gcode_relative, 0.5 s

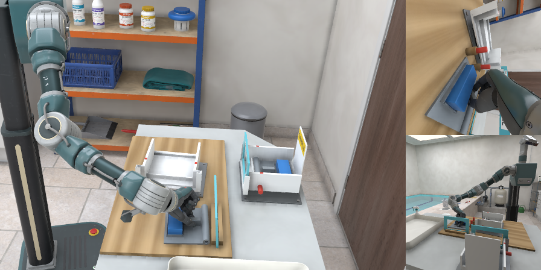R 423 -594 36, 59 -12 -80, 21 98 1, 2, tips 15 34 125, 16 59 126, 6 44 74, -10 40 65, -21 39 59. Base. Camera 190 -1514 874, 23 83 -51, 97 -24 5

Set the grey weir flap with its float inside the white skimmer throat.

G91 G1 X-0.5 Y-0.5 Z21.7 A0.0 B0.0 C0.0 S0.3
M100 (thumb) 0.2 4.8 -1.6
M100 (index) 0.7 -3.8 -1.4
M100 (middle) 0.1 0.3 -4.3
M100 (ring) 0.1 0.5 -4.3
M100 (little) 0.6 0.8 -3.8
